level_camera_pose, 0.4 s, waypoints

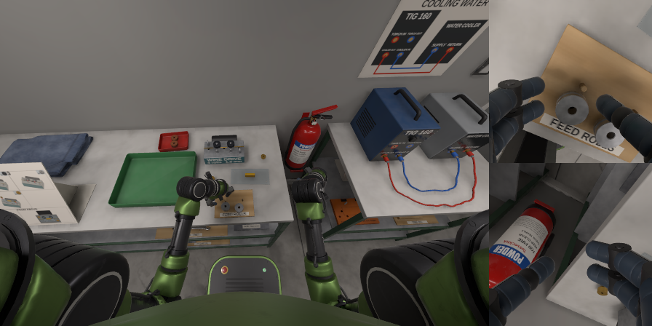R 258 682 359, 5 89 45, -82 29 -49, 27, tips 0 -23 145, 12 22 147, -12 22 146. L -105 744 298, -1 99 11, 90 -4 44, 45, tips 0 32 145, 12 -31 147, -12 -31 146. Base. Head 0 57. Camera 1661, 0 84 54, 100 0 0
R565670340505589545418529451027t500500500i500500500m500500500 L474686325499599511590496544045t500500500i500500500m500500500 B500500500 E500500

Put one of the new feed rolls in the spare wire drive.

L479687319495600498590505543046 E499499
